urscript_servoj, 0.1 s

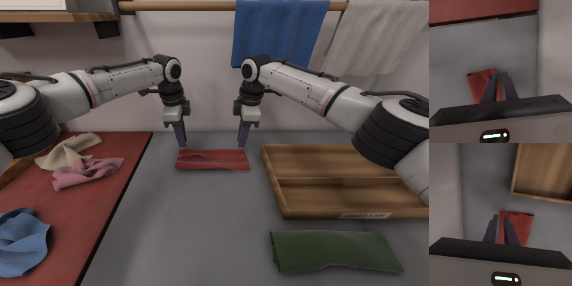R joints 94 8 -87 43 87 -88 -55, 651 -97 49, 15 4 -99, -99 0 -15, 18. L joints 100 9 -103 44 102 -81 -56, 653 116 47, 14 -3 -99, 99 0 14, 18. Torso joints 208. Base. Camera 157 0 412, 80 0 -60, 0 -100 0
servoj([1.6407, 0.1360, -1.5119, 0.7543, 1.5134, -1.5281, -0.9585]) # right
rq_move(220) # right
servoj([1.7454, 0.1648, -1.7986, 0.7723, 1.7763, -1.4214, -0.9796]) # left
rq_move(220) # left
set_torso([0.208])
set_base([0.000, 0.000, 0.0000])

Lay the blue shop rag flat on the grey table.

servoj([1.6558, 0.2499, -1.5164, 0.9988, 1.4625, -1.4787, -0.8281]) # right
rq_move(206) # right
servoj([1.7977, 0.2654, -1.8121, 1.0183, 1.7121, -1.3374, -0.8323]) # left
rq_move(208) # left
set_base([0.000, 0.000, -0.0002])
